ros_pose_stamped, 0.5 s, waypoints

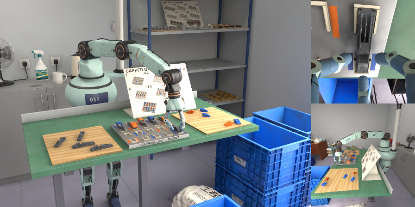R 695 251 42, 16 6 -99, 42 90 12, 41, tips 0 -28 146, 25 15 146, -24 14 147. Base. Camera 1967 -436 603, -87 39 -29, 41 91 -1
pose: {position: {x: 0.6948, y: 0.2507, z: 0.0422}, orientation: {x: 0.219, y: 0.972, z: 0.044, w: 0.071}}
gripper: {position: 0.0411}
thumb: {thumb_x: 0.0000, thumb_y: -0.0284, thumb_z: 0.1465}
index: {index_x: 0.0249, index_y: 0.0148, index_z: 0.1463}
middle: {middle_x: -0.0244, middle_y: 0.0143, middle_z: 0.1470}
base: {forward: 0.0000, left: 0.0000, turn_left: 0.000}

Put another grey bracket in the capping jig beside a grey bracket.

pose: {position: {x: 0.6845, y: 0.2283, z: 0.0783}, orientation: {x: 0.258, y: 0.963, z: 0.045, w: 0.067}}
gripper: {position: 0.0409}
thumb: {thumb_x: 0.0000, thumb_y: -0.0288, thumb_z: 0.1470}
index: {index_x: 0.0248, index_y: 0.0146, index_z: 0.1464}
middle: {middle_x: -0.0243, middle_y: 0.0142, middle_z: 0.1471}
base: {forward: -0.0001, left: 0.0000, turn_left: 0.000}
